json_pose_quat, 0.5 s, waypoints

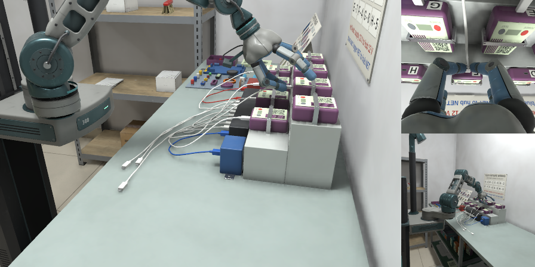R 708 131 990, 62 5 -78, 48 76 43, 85, tips 0 -17 155, 18 0 157, 0 86 157, -92 0 156. Base. Camera 743 -795 1276, -26 86 -44, 96 28 -1
{"arm": {"position": [0.708, 0.131, 0.990], "rotation": [0.300, 0.317, 0.889, 0.135], "gripper": 0.085, "thumb": [0.000, -0.017, 0.155], "index": [0.018, 0.000, 0.157], "middle": [0.000, 0.086, 0.157], "ring": [-0.092, 0.000, 0.156]}, "base": [0.000, 0.000, 0.000]}

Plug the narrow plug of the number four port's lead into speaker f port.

{"arm": {"position": [0.717, 0.129, 0.991], "rotation": [0.299, 0.323, 0.886, 0.146], "gripper": 0.070, "thumb": [0.000, 0.005, 0.142], "index": [-0.020, 0.000, 0.130], "middle": [0.000, 0.087, 0.157], "ring": [-0.093, 0.000, 0.156]}}
